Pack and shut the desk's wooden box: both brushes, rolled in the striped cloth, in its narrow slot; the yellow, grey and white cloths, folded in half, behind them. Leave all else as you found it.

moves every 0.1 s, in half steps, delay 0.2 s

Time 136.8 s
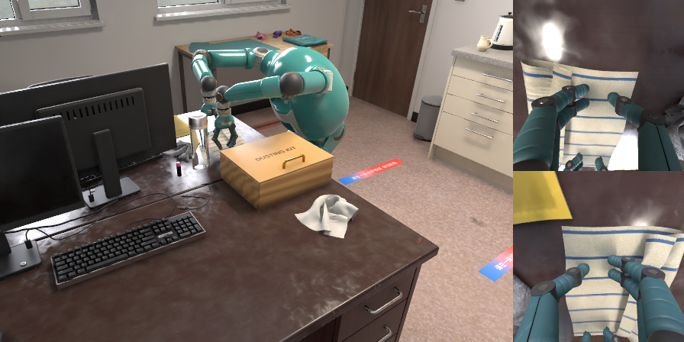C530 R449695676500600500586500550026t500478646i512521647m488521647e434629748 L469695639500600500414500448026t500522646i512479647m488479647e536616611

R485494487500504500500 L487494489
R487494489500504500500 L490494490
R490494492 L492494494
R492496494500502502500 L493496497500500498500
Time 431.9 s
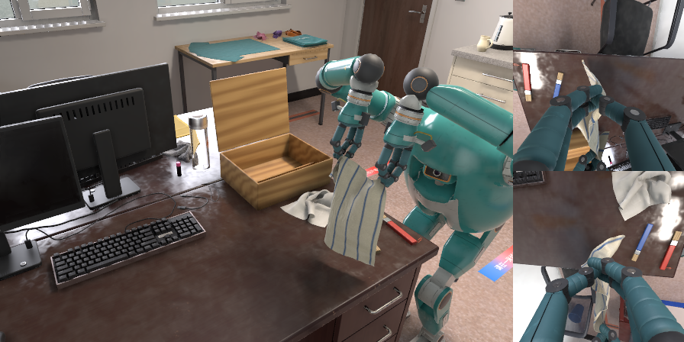C530 R559623484480597487581524554000t500497643i512493642m488505647e562595560 L581623453480597486419475446000t500497643i512497646m488496647e654595428

hold
hold
hold
hold
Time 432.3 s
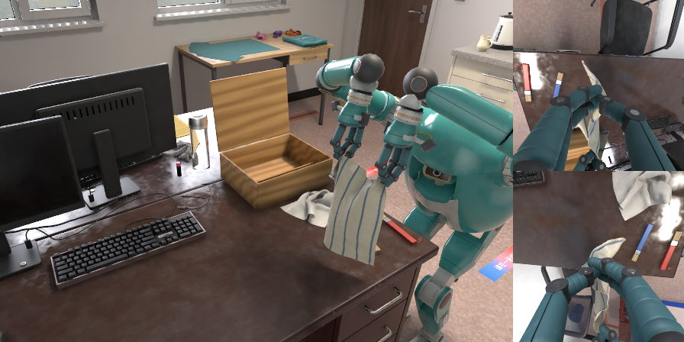C530 R559623484480597487581525553000t500497643i512493642m488505647e562595560 L581623453480597486419475446000t500497643i512497646m488496647e654595428

hold
hold
hold
hold
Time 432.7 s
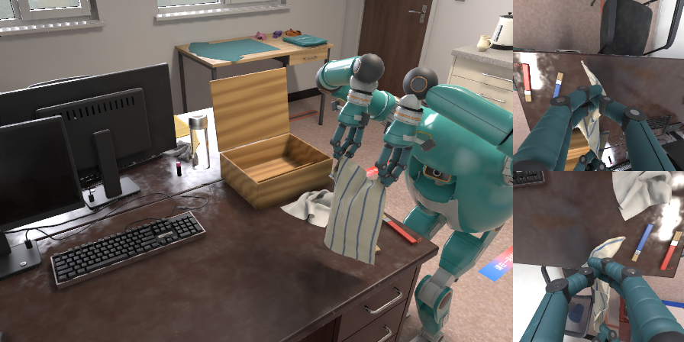C530 R559623484480597487581525553000t500497643i512493642m488505647e562595560 L581623453480597486419475446000t500497643i512497646m488496647e654595428

hold
hold
hold
hold
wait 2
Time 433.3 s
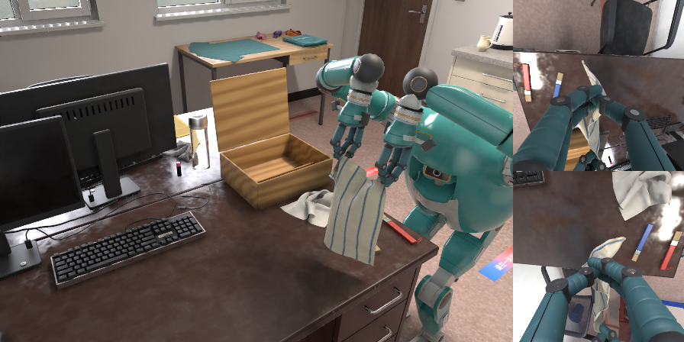C530 R559623484479597487581525553000t500497643i512493642m488505647e562595560 L581623453480597486419475446000t500497643i512497646m488496647e654595428

hold
R500504500498500498500 L500498500
R500508498495500495500 L500494500
R500512498490500492500 L498488502
R502514498486500491500 L497486505
R502518500481500488500 L497484507
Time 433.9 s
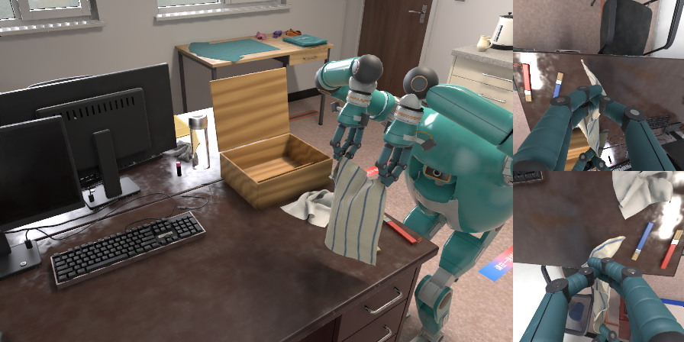C530 R559624484481597485581524553000t500497643i512493642m488505647e561596561 L581623453480597486419475446000t500497643i512497646m488496647e654594428

R502518498480500486500 L497482505
R502518498480500486500 L495480505
R502518498478500486500e482524539 L495482505
R502518498480500484500t500515490i500495496m500484491e484524538 L497484505
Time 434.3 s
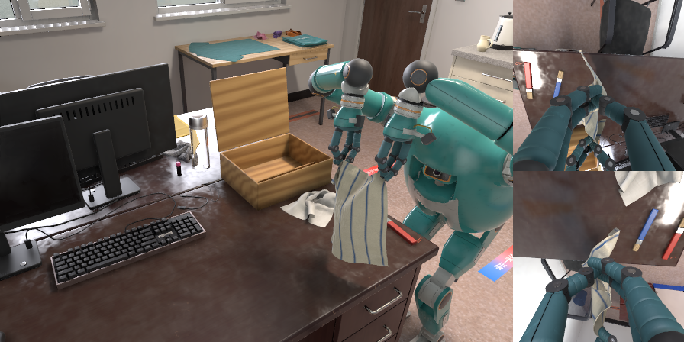C530 R560628483489595472583524550000t500497643i512493642m488504647e557601567 L580619454480597486419475446000t500497643i512497646m488496647e652593430

R502514498484498483500t500503498i500506502m500496497 L499484504
R501512496485496481500t500489502i500518504m500508500 L499486504
R503512495489496480500t500492503i500515504m500505500 L497488505
R501510496489496480500t500483503i500519505m500513501 L497488505
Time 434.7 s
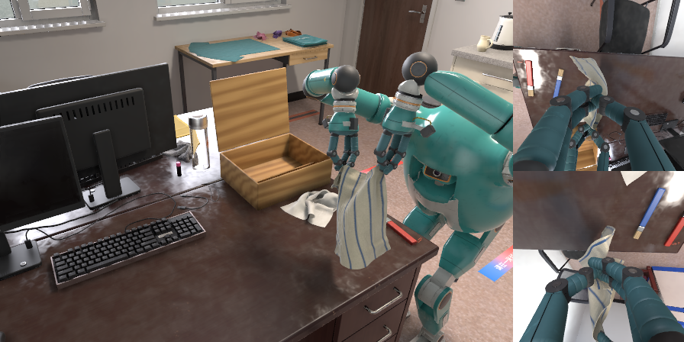C530 R561631482500591459586521547000t500497643i512495642m488504646e553606574 L579615455480597486419475446000t500497643i512497646m488496647e651591432

R501508496489496480500t500491502i500515505m500505500 L497488505
R502508498489496478500t500489500i500515502m500511500 L497488505
R502510498491494477500t500498500i500506501m500503500 L498488502
R502512500491496479500t500491500i500511500m500510500 L498488502
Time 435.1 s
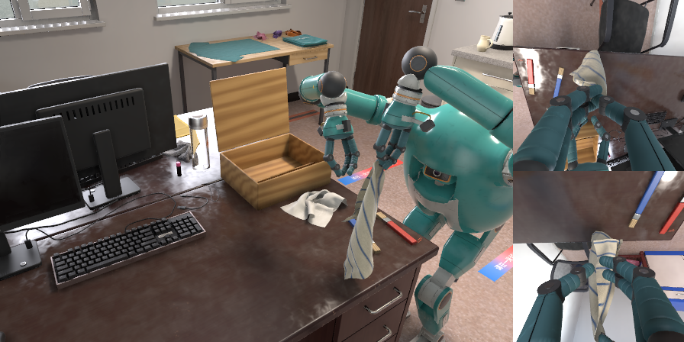C530 R561633481515586451587512548012t500484646i512511646m488514647e551612578 L579613456480597486419475446000t500497643i512497646m488496647e650590434

R502512500489496480500t500496500i500504500m500504500 L498488502
R501516504486498483500t500492500i500508500m500508500 L500488500
R499520506485502487500t500497500i500504500m500503500e494528538 L500490500
R501524512483506489500t500495500i500506500m500505500e497524548 L500490500
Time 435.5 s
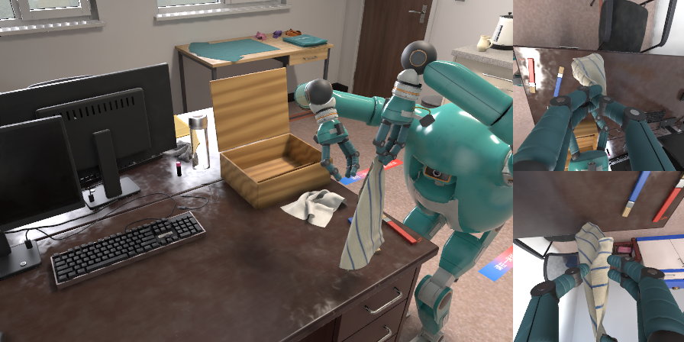C530 R562635481530579446586502550028t500477645i512521647m488522646e549619580 L578610456480597486419475446000t500497643i512497646m488496647e649589436

R500530518481506490500 L500490500
R498534525481506490500t500496500i500504500m500504500 L500490500
R496534528481508490500t500497500i500503500m500504500 L500488500
R496536526484506491500 L500490500
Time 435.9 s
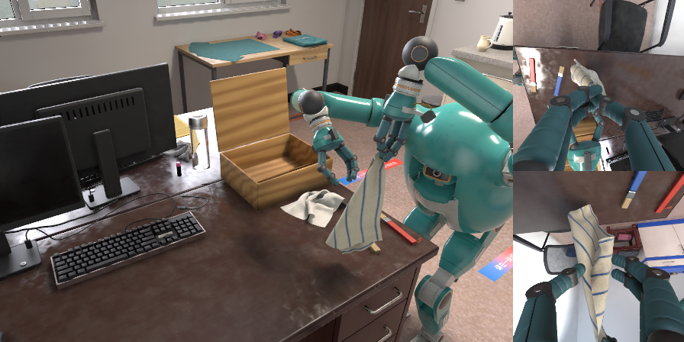C530 R563641483535568435588500548038t500472646i512527647m488527647e548626591 L578608456480597486419475446000t500497643i512497646m488496647e649588437

R495532524486504493500t500498500i500502500 L500492500
R496524517490504494500 L500496500
R497516513495502495500 L500498500
R499508506498500498500 L500498500
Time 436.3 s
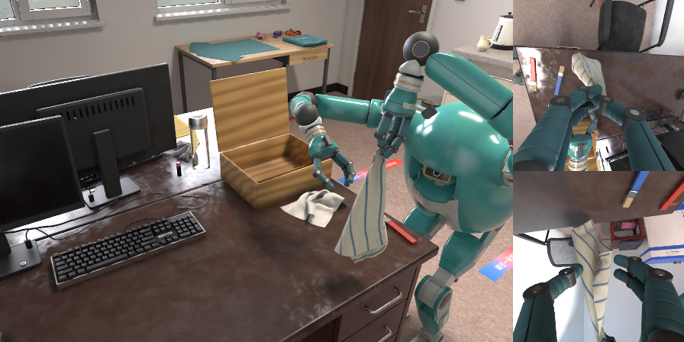C530 R562648489536557426590500543044t500469646i512530647m488530647e550633603 L578605456480597486419475446000t500497643i512497646m488496647e649587438

hold
hold
hold
hold
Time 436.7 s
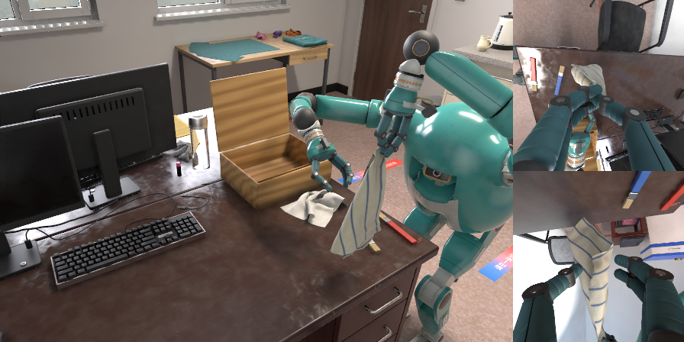C530 R561650490536554424591500543046t500468646i512531647m488531647e550634606 L578605456480597486419475446000t500497643i512497646m488496647e649586438

hold
hold
hold
hold
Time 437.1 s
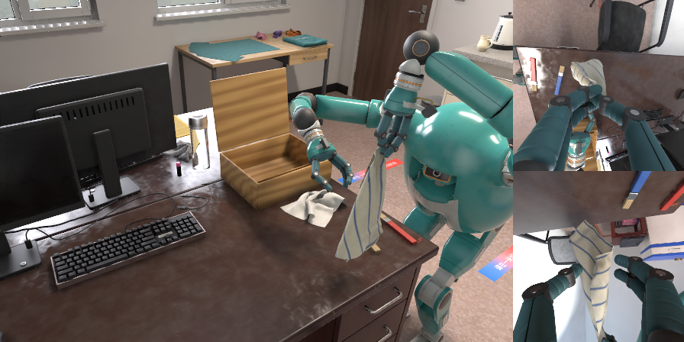C530 R561650490536555424590500543046t500468646i512531647m488531647e550634606 L578605456480597486419475446000t500497643i512497646m488496647e649586438

hold
hold
hold
hold
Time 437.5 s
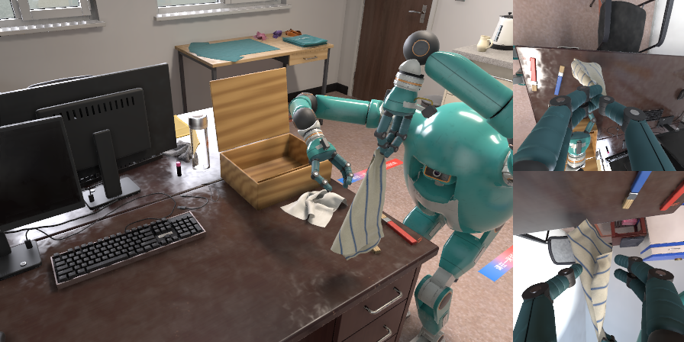C530 R561650490536555424590500543046t500468646i512531647m488531647e550634606 L578605456480597486419475446000t500497643i512497646m488496647e649587438

hold
hold
hold
hold
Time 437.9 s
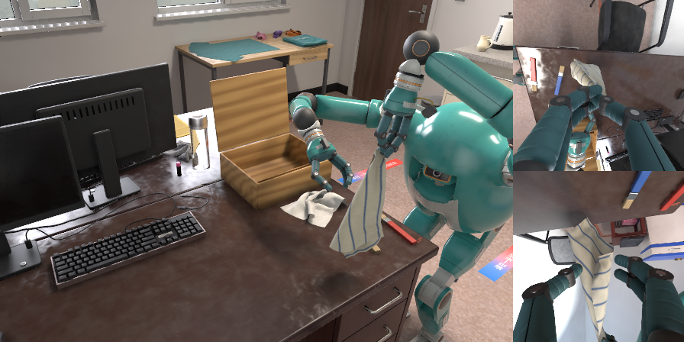C530 R561650490536555424590500543046t500468646i512531647m488531647e550634606 L578605456480597486419475446000t500497643i512497646m488496647e649587438

hold
hold
hold
hold
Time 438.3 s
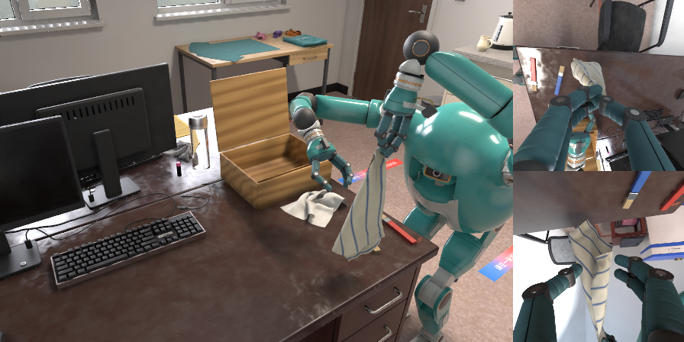C530 R561650490536555424590500543046t500468646i512531647m488531647e550634606 L578605456480597486419475446000t500497643i512497646m488496647e649587438

hold
hold
hold
hold
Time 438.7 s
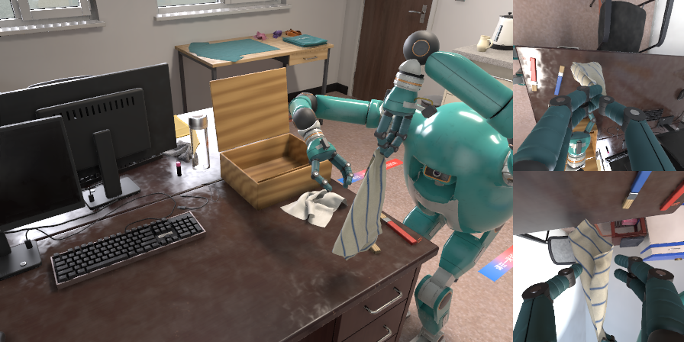C530 R561650490536555424590500543046t500468646i512531647m488531647e550634606 L578605456480597486419475446000t500497643i512497646m488496647e649587438

hold
hold
hold
hold
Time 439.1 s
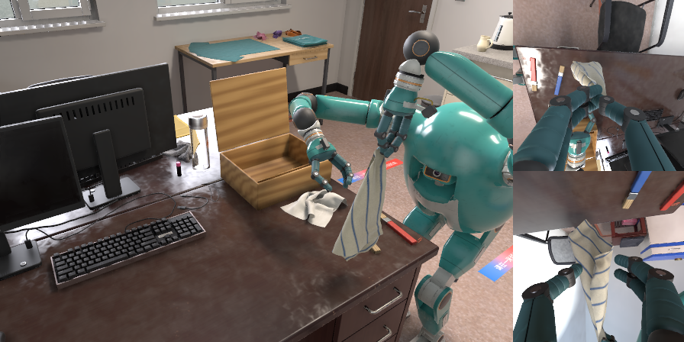C530 R561650490536555424590500543046t500468646i512531647m488531647e550634606 L578605456480597486419475446000t500497643i512497646m488496647e649587438

hold
hold
hold
hold
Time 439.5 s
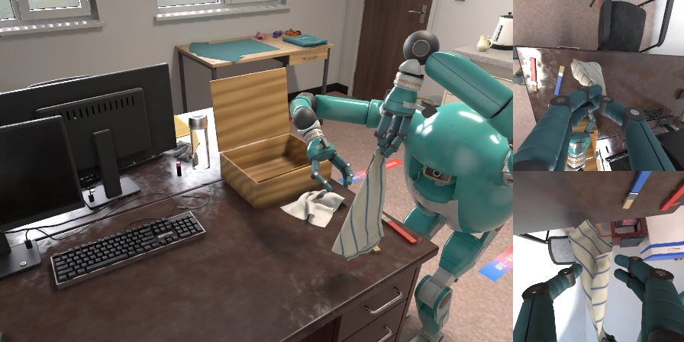C530 R561650490536555424590500543046t500468646i512531647m488531647e550634606 L578605456480597486419475446000t500497643i512497646m488496647e649587438

hold
hold
hold
hold
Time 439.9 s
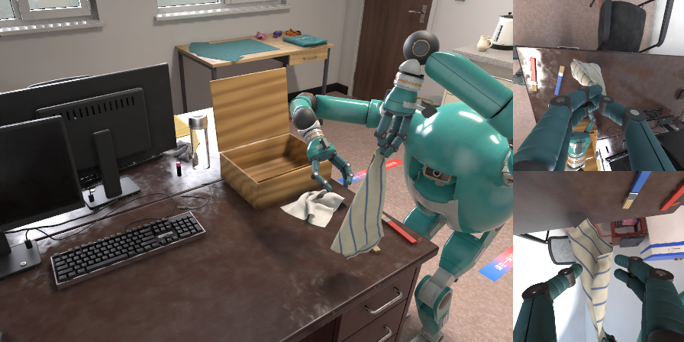C530 R561650490536555424590500543046t500468646i512531647m488531647e550634606 L578605456480597486419475446000t500497643i512497646m488496647e649587438

L500500500500504500500
L500500500500508500500
R502502498498500498500 L500500498500514500500
L500500498500520500500
R502504498 L500500500500524500500
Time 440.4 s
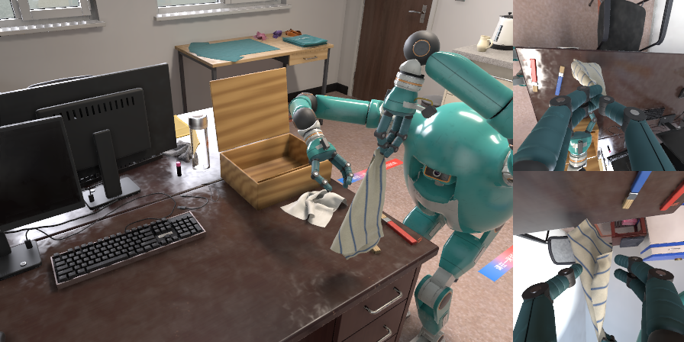C530 R561650490536555424590500543046t500468646i512531647m488531647e550634606 L578605456479597487418475449000t500497643i512497647m488496647e649587438

R501504496498500498500t500501500i500499500 L500500500500528500500
R501504496 L498500498500530500500
R501502496498500498500 L498500498500530500500
R501504496 L500500498500530500500
